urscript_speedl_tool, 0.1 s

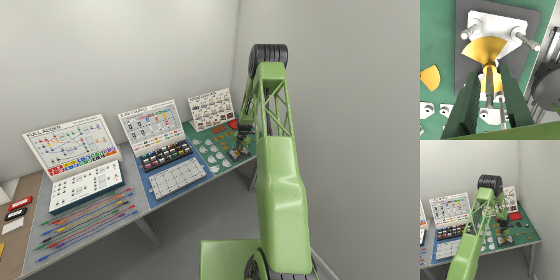R 223 867 809, 0 100 0, 79 0 -61, 28. Base. Head -1 44. Camera 920, 0 69 73, 100 0 0

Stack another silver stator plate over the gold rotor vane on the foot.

speedl(in_tool([-0.003, 0.003, -0.192, 0.00, 0.00, 0.00]), a=5)
rq_move(188)
set_base([0.000, 0.000, 0.00])
set_head([0.00, 0.00])
